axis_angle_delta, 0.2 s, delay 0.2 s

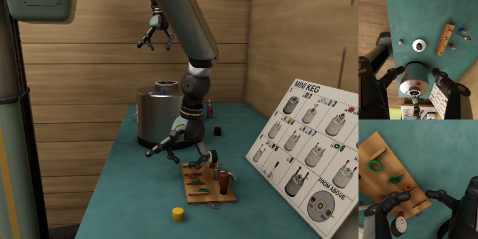R 395 -338 43, -10 8 -99, -76 64 13, 28, tips 0 -24 129, 23 103 129, 0 22 130, -23 98 133. L 483 340 346, -3 -23 -97, 99 -15 1, 57, tips 0 38 145, 23 -101 131, 0 -37 146, -23 -100 132. Base. Camera 177 -1038 388, 27 92 -28, 96 -28 0

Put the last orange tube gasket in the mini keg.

right position: 1.4 -1.2 0.6; rotation: -0.12 -0.23 0.97 25.5; gripper: 2.5; thumb: 0.0 0.2 0.1; index: 0.0 0.0 0.0; middle: 0.0 -0.1 0.0; ring: 0.0 0.2 -0.2
left position: 0.0 0.0 0.0; gripper: 5.8; thumb: 0.0 0.1 0.0; index: 0.0 -0.3 -0.3; middle: 0.0 0.0 0.0; ring: 0.0 -0.4 -0.4
base: 0.0 0.0 0.0
